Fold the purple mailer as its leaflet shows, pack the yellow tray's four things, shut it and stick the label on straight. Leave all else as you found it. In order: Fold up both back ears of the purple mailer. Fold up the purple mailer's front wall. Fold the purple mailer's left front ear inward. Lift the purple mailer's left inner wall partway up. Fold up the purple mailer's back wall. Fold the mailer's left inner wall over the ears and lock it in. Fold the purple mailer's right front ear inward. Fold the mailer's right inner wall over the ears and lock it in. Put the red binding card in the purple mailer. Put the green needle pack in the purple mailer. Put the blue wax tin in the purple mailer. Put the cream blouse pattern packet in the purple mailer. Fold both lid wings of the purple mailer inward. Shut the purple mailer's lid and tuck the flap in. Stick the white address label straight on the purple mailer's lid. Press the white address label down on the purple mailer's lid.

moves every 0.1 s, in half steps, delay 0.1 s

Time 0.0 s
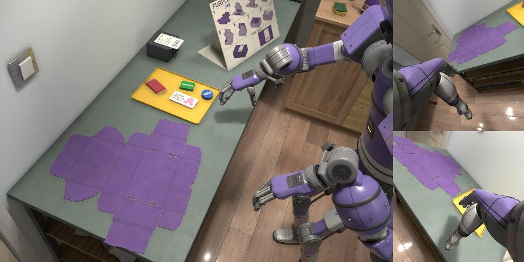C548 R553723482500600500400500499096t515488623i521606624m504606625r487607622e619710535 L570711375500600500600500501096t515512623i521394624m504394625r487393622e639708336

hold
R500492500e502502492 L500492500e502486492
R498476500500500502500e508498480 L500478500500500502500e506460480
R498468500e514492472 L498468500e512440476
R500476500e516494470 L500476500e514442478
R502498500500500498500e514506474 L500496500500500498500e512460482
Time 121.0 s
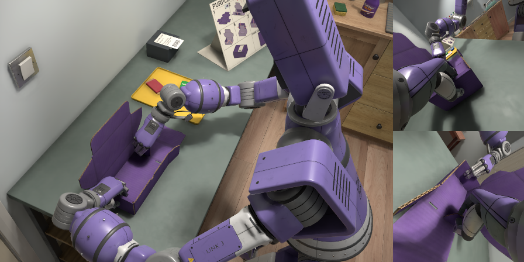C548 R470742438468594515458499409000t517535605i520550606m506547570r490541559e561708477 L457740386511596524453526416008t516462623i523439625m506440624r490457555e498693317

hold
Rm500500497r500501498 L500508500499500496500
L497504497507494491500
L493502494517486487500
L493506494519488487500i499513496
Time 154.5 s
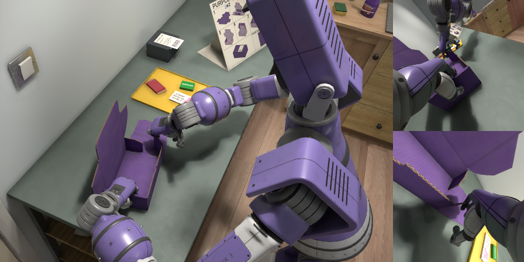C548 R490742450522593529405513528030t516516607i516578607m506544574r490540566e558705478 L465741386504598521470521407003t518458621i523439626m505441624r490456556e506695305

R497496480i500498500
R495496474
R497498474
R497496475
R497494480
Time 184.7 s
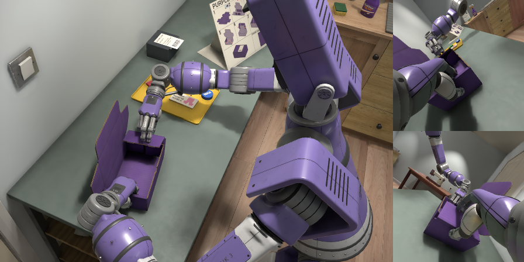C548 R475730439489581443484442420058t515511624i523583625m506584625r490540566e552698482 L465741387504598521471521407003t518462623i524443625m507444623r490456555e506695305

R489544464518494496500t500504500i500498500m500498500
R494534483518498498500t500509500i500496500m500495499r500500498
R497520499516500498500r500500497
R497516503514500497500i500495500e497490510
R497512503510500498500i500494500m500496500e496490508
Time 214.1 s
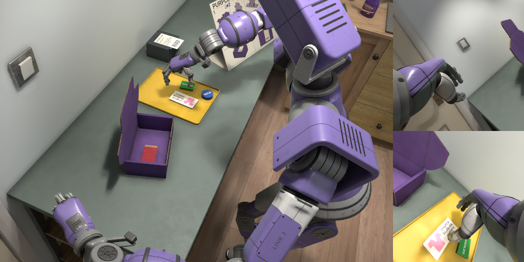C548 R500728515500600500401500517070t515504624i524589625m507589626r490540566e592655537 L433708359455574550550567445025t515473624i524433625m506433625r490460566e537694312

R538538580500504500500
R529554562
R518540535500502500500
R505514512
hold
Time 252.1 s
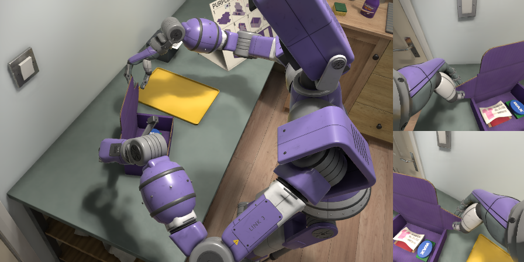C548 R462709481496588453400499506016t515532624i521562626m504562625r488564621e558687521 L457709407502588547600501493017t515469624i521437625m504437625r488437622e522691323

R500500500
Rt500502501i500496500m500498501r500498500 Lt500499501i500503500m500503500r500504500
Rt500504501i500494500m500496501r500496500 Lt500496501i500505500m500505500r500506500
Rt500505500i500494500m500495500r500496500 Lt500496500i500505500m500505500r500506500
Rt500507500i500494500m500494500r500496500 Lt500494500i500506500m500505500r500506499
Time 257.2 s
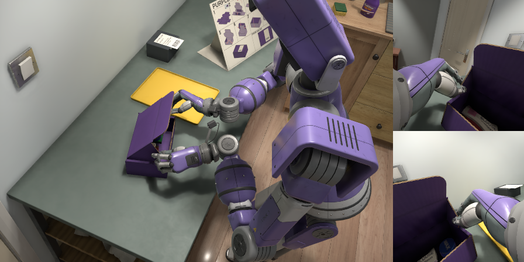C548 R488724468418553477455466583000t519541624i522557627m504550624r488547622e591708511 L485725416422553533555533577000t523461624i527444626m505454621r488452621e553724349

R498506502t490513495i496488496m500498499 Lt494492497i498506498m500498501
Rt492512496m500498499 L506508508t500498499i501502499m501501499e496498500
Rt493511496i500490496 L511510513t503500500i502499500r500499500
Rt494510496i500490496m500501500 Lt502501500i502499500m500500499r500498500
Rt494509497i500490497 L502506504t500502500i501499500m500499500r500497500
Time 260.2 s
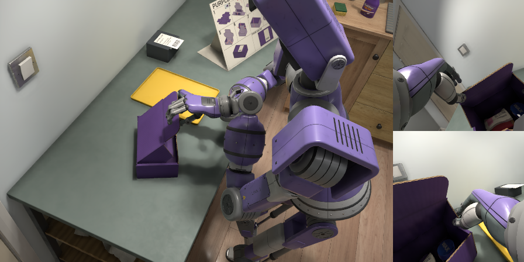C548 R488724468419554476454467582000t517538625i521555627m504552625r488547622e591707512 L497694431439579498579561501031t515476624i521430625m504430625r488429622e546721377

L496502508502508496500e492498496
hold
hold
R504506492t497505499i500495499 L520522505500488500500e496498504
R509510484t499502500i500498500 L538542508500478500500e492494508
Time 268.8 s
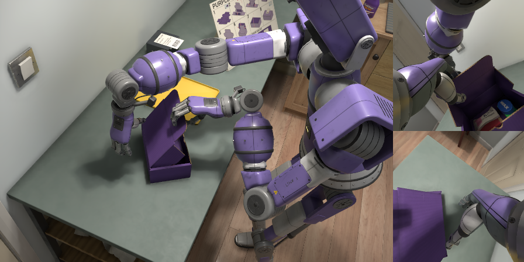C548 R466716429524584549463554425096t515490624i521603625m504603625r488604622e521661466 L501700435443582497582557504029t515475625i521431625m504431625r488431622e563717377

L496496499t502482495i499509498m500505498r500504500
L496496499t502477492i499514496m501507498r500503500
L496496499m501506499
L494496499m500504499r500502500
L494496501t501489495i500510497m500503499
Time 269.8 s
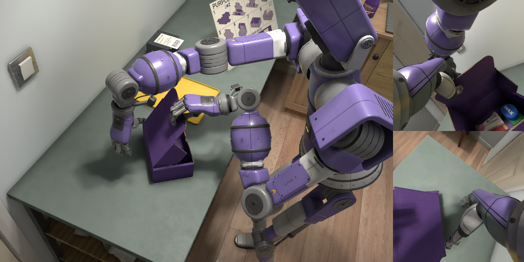C548 R466716429524584549463554425096t515490624i521603625m504603625r488604622e521662467 L499698435443582497582557505000t517454620i520441624m504443623r488442622e561717377

R512514530500504500500 L518530519498500528500t502483492i500517493m500506498r500502500
R515518538500504500500 L528542518497500534500t502482491m500507498r500502500
R515518536500506500500 L533542513498500532500e539514467
R518522533496510501500 L534546505498500530500e535510466
R518524529491514505500 L532546502498500528500t502481491i499518493m501507497r501505498
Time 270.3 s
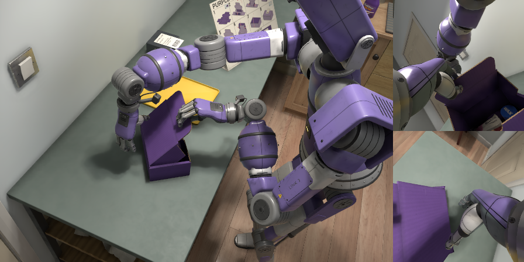C548 R469720437525584548460554426096t515490624i521603625m504603625r488604622e521668481 L504705438424565495565576504000t517454620i521442624m504443624r487444622e570720371

R521528523487520506500 L530548502499502524500
R519524511485522508500 L526544504499502520500
R512516504489514507500 L516530500500500512500t502479490m500508497
hold
L500504500500500500500
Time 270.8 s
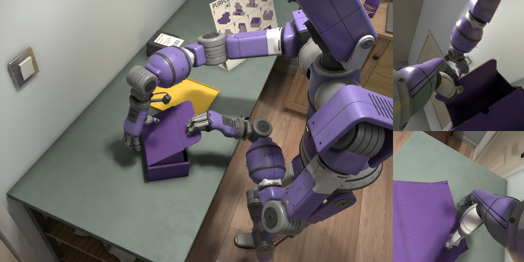C548 R473726441526590535446544428096t515490624i521603625m504603625r488604622e524675494 L510714439414550495550587502000t517455621i521443625m504443624r488445622e576722367

Lt502478488r500504499
R500500498 L500502500
R505502491500492500500
R508504483498484500500
R511504477498480502500
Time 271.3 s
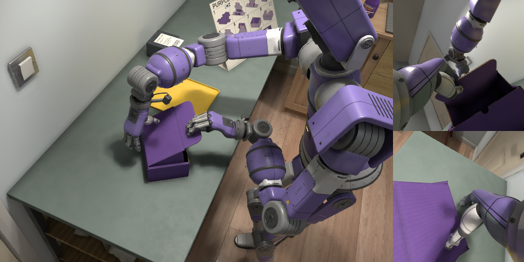C548 R474726439525590536449544426096t515490624i521603625m504603625r488604622e524675493 L510714439413550495550587502000t517455621i521443625m504443624r487445622e576722367

R511504479498482502500 Lt501483492i499513495m501506497r500503499
R510504487496490501500 L502502500t500494498i500505499m500502499r500501500
R509504495494498503500 Lt500501500i500499500m500499500r500499500
R506504501494502503500 L504502501501496494500t500501500i500499500r500499500
R504504503495504503500 L506500503502494488500t500499500i500501500m500501500r500500499
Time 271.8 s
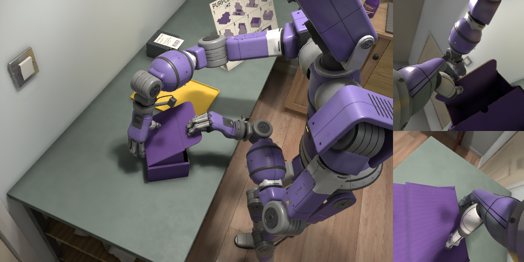C548 R476727436519592534456539420096t515490624i521603625m504603625r488604622e525677495 L510714439414550495550586502000t517457622i521441625m504442625r487444623e577722368

L507498505502492482500t500500499i500501500m500501500
R500502502498502502500 L509496505503492478500t500502499i500498499m500498499r500497500
R500502502496502501500 L513496508504490474500t499512501i500491499m500491500r500488500e505508539
R502502502496502501500 L515496508504488470500t499509502i500495500m500495500r501493500e506508547
R502502500496502501500 L519500511504488468500t499512502i500493500m500493500r500492499e511508552
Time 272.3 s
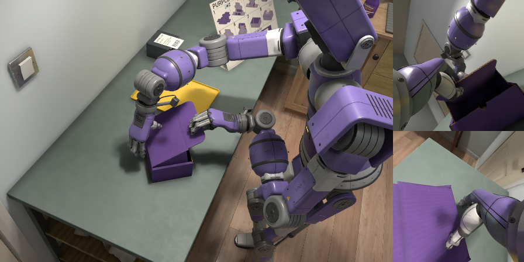C548 R477728436518593531453536419096t515489623i521603625m504603625r488604622e526678497 L513714440426566490565575509013t516464622i521435625m504436625r487436622e578724377

R504502501494502503500 L523508511504490470500t499510501i500495500m500495500r500494499e515506549
R504506503489504509500t501501501 L525528510503492476500t500508501i500495500m500495500r500495500e520506533
R505510507482506512500 L525546510502494482500m500496501
R507514507476506515500 L521562507501496490500i500498500m500498500
R507516507473506517500t500502501 L518570504t500497500r500503500
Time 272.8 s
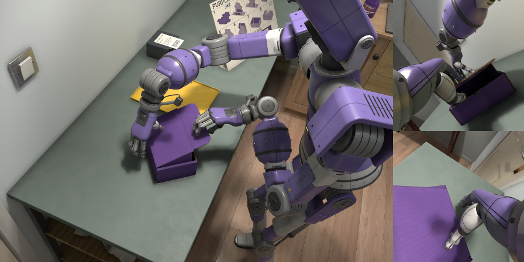C548 R477729436514596523449527418096t515489623i521603625m504603625r488604622e529681502 L519720442442580487579559516031t515475624i521428625m504429625r488429622e583726384

R507516505476506515500 L508574501500498500500t500495500i500502500m500501500r500504500e519504482
R505514505482504512500t501503501 L496572499500498502500t500491498i500505499m500503499e508502483
R502508502489500507500 L478568497498500512500t500492498e499498482
R502510502496500501500t503504502 L465570491496502518500t500494498r500502500e491498481
R500512500t506504502 L467558489497500510500t501491498i500506499m501507500
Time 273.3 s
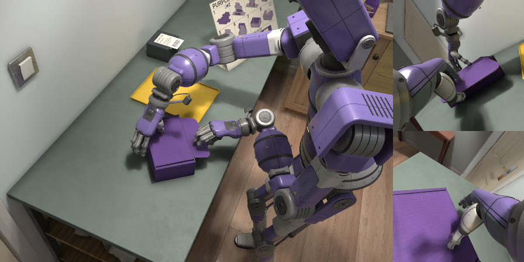C548 R478731437503600505444506417096t511489623i521603625m504603625r488604622e536686512 L520738443437576486574565517030t515471624i521428625m503424624r487432622e586726380

L481520493t501495499i500504500m501505500
R502512500t511505502 L506484501502500488500t500496499i500502501m500502500
Rt512505502 L518470502502500482500t500496499i500502501m500502500
R504512499498500500500t513505502 L512478502t500495499i500503500m500503500r500501500
Lt501495499i500503500m500503500r500502500
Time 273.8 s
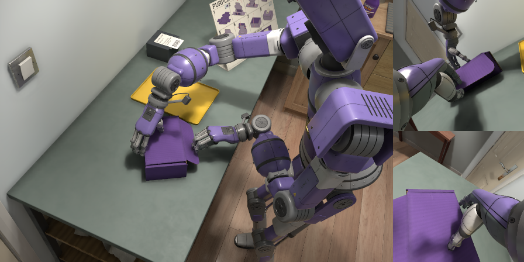C548 R478731437503600506444507417096t510489623i521604625m504603625r488604622e536686512 L519739442439578486576563517014t516463622i521436624m504433624r488435622e587727380

Rt509506502 Lt501494499i500503500m500504500r500503500
R498500500500500500500 Lt500494498i500504499
Rt509507502 Lt500493498i500505499m500504499r500503500
R500502498 Lt500494498i500506499m500504499
Rt503504501 L500500500t501495498i500505499r500502500
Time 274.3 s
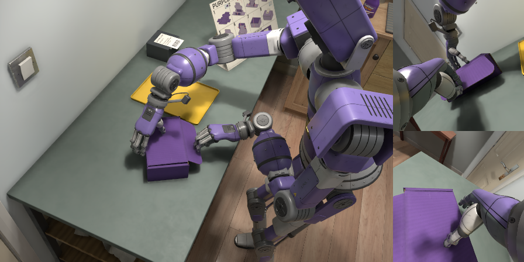C548 R478730437504600507445508417096t520491624i521604625m504603625r488604622e535686511 L520738442440579486577562517000t516454620i521440623m504438624r488438622e587727381

Rt502504501 Lt501494498i500506499m500503500r500502500
Rt501503501 Lr500503500
Rt500503501 Lt500503502i500501500m500500501
Rt499503501 Lt499513505i500496502m500497502
Rt498503501 Lt499508505i500501502m500502502r500506500
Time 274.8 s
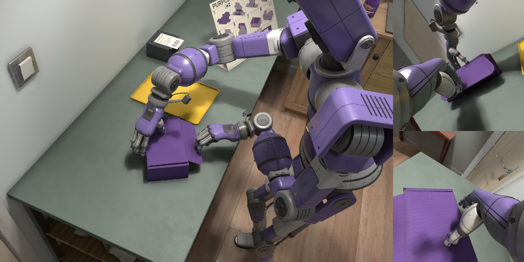C548 R478730437503600506444507417096t519491624i521604625m504603625r488604622e535686511 L520738442440579486577562517000t516453620i521442624m504441624r488442622e587727381

R500506500t498502500 Lt499504503i500501501m500503501
R500512498498500500500t498501500 L502498500500500498500t500498501i500504500m500505500r500506500
R502516498496502499500t498501500 L506494501503500494500t500496500i500506500m500506500
R502514498500500498500t498502500 L528488504504500488500m500505500
R500510500507498495500 L546482504504500482500t500499500m500501500
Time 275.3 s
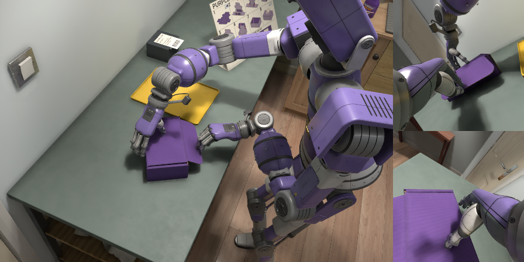C548 R478731436505600506444508418096t516490623i521603625m504603625r488604622e535686511 L522737443443581487579558518000t515458625i521446626m504447626r488449622e589727381

R496504497516496490500t499503501 L540476503504500482500t501487496i499507497m500503498
R492496497524492485500t499503501 L520474503504500484500t502475489i499513493m500506496
R491488493527488483500 L504476501502500488500t503471486i498516492m500508496
R491486493528486486500t499502500 L500480500501500490500t503482492i499511495m500504498
R489486492528482488500 L498482500501500492500t502493497i500506498m501502500e489498509
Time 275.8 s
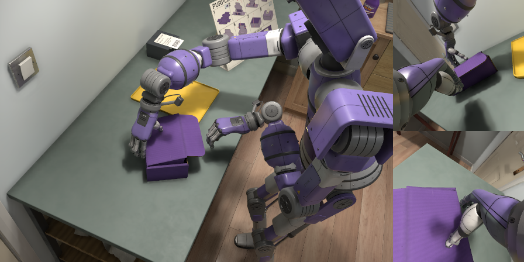C548 R477729436516595528453532418096t515492624i521603625m504603625r488604622e527680499 L528731443455589490586546520000t513453623i518446625m503449624r488449622e592727385

R489488492526480487500t500499500 L498484500501500494500t502500499i503503499m501499500
R489490492526480487500t500497500 L498486500501500496500t501501499i501502499
R489490492526480489500 L500490500501500496500
R493492493517486492500 L500494500
Li500502500
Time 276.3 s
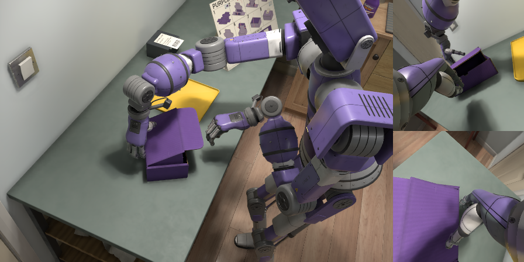C548 R474726435518584551472554421096t515490624i521603625m504603625r488604622e522672482 L528728443458590491588543520000t515456623i522446625m504448624r488449622e590727387

hold
Lm500501501
Lm500501500
Li499502499
L495498495500502498500
R500500502500504500500 L482490487500506498500
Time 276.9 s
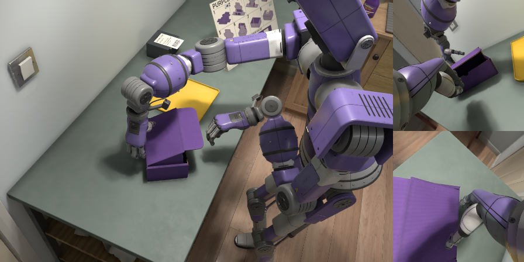C548 R474726435518584551472554421096t515490624i521603625m504603625r488604622e522672481 L528728443458590491588543520000t515456623i522447626m504449625r488449622e590727387

R499500504500508500500 L470488484500506500500
L466494483500506502500
R502502502500504500500 L463500487499504504500
L463504491499502506500t500497500
R502502500 L459508492499500506500e478496485
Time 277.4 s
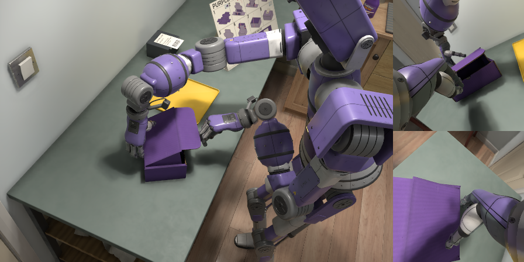C548 R474726436520584550468554422096t515490624i519607624m504603625r488604622e522672482 L520726440457590492588544515000t515456623i521446625m504450624r488449622e586726382

Ri503496502 L459508492499500504500e476496487
Ri503495502 L457506490499500506500
Ri504494502 L459506490498500514500
Ri504494502 L461508493497500520500
Rt502502501i504495502 L461508493497500522500
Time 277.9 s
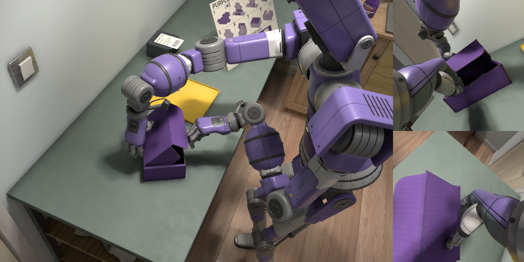C548 R474726436520584550467554422096t513489623i519605624m504603625r488604622e522672482 L511727438450586491585551515000t515456624i521446626m504450624r488449622e581725379

L467506493497500520500
R504504501t504505502i503497501
Rt504504502i502499500 L494500501
Rt503508502i500499500m500499500
Rt503512504i499497501m500497500
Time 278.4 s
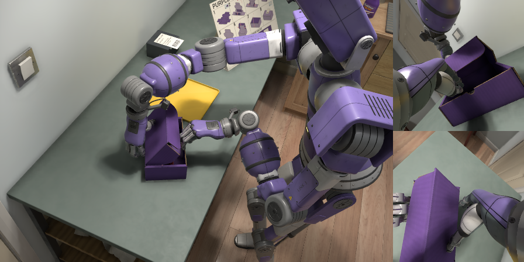C548 R474726436521584551468555423096t512486622i522601626m504603625r488604622e522672482 L505728437439579490578562514000t515456624i521446626m504450624r488449622e580725377

Rt503513504i499496501
R504506501494506503500t504509503i500498501m500499500 L498500500500500502500
R510508503485516506500t505504501i501500500m500501500 L500500500499500508500
R515512506479524509500t505502501i501502500 L504500503496500512500
R517514508474526513500t506501501i501502499 L508500503496500512500
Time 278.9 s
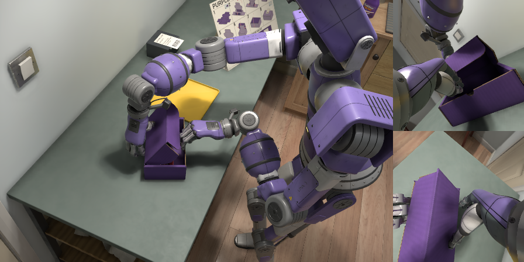C548 R475726436521587544461549422096t509490623i520600626m504602625r488604622e523675489 L505728436436576489575565514000t514456624i521446626m504450624r488449622e581725376

R515518508472522514500m500501500 L512500504499502510500
R513520506469518518500t507506503 L518496504e505500497
R513520506471514518500t508512504i500501500m500499500 L527490508500500500500e506502503
R511520506471510518500t508516505i500499500m500498500 L537480509501500494500
R509518505473508517500t510504502i500506498m500501500e537528554 L543472510502500488500
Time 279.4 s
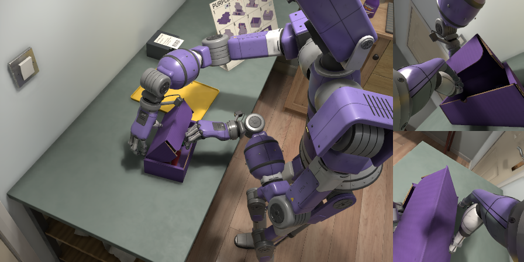C548 R478730437513597519444524421096t507489622i521598627m504602625r488604622e531683506 L510726437432573489572569513000t514456624i521446626m504449624r488449622e583726376

R506512503482504512500t510499501e525516536 L529478508t501498499i500503499
Rt510495500 L512490504
Rm500501500 L500500500498500498500
R502504498t507499500
Rt507500500
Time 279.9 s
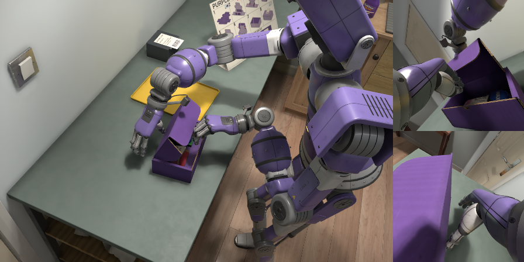C548 R478731437507599510441512420096t514489623i521603625m504603626r488604622e534685510 L515723438436576489575565513000t515456623i522446625m504449625r488449622e584726378

R500500500500500500500t507501500 L500500500500500500500
hold
Rt501502501
Rt497501501
Rt496501500
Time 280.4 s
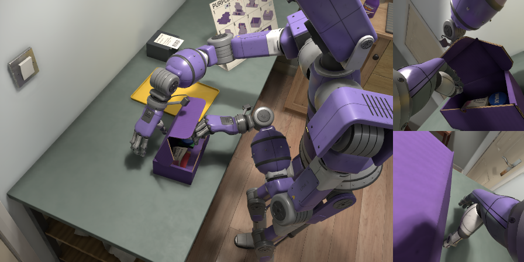C548 R478731437507599510442512420096t520490624i521603625m504603626r488604622e534685510 L515723438436576489575565513000t515456623i522446625m504449625r488449622e584726377

Rt496500500
hold
R502502502495502503500 L508492503501500496500
R503506505491504507500 L518480504501500492500
R503506505491502507500 L518478504501500492500
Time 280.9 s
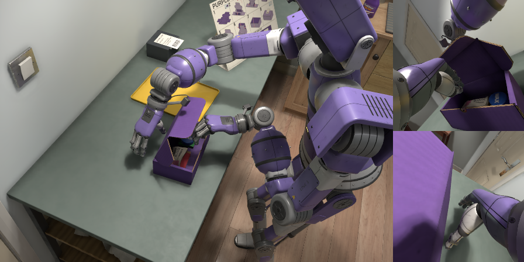C548 R478732437506600508441509420096t515490624i521603625m504603626r488604622e536686512 L516721439437577489576564513000t515456623i522446625m504449625r488449622e585726379

hold
R500502500498500502500 L502498500
hold
hold
hold
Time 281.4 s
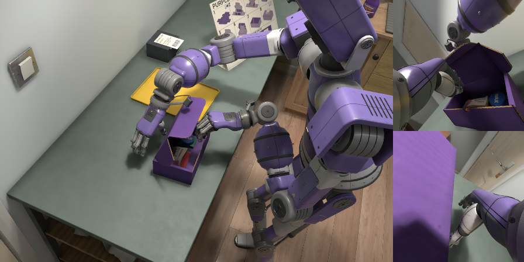C548 R478732437503600504440505420096t515490624i521603625m504603626r488604622e537687513 L518719439439579489578561513000t515456623i522446625m504449625r488449622e585726380

hold
L500500502
hold
hold
R495496503500502498500i500499500 L503498496500500498500
R475474521507510495500t500506501i500492501m500494500r500494500 L522494473503500490500t500500499i499501499m500499500r500499500
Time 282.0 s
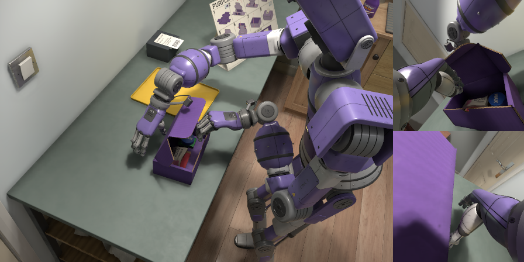C548 R478732437503600504440505420096t515490624i521603625m504603626r488604622e537687513 L518719439440579489578561513000t515456623i522446625m504449625r488449622e585726380

R454452538512520489500t500512501i500486501m500489500r500489500 L536488444508502483500t500506500i500496500m500494500r500494500
R465446550505530491500t500513500i500487500m500489500r500489500 L521484424515502480500t500512500i500492500m500492500r500493500e516496440
R490450555499534496500t500510500i500490500m500488500r500489500 L497484421519500480500t500513501i500491501m500490501r500493499e503490436
R506456561496536499500t500510500i500490500m500488500r500489500 L489488448514500488500i500494500r500492500e500492458
R510458560494534499500t500512500i500488500m500488500r500489500 Lt500504501e500498486
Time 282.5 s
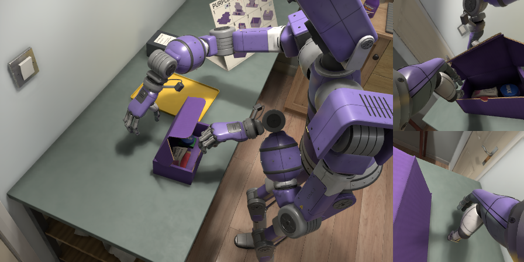C548 R472720449510599506424511436068t515505625i521586626m504589626r488590622e535681515 L522716424452588500586547519014t514468624i521438626m504439625r488442621e589726369

R514460560492536499500t500511500i500489500m500488500r500488500
R514460558492534501500t500509500i500488500m500488500r500488500 Lt501499500r500499500
R516464561492534503500t500509500i500487500m500487500r500488500 L500500500
R518466563490534503500t500510500i500492500m500488500r500488500
R522470564489534505500t500511500i500493500m500494500r500494500
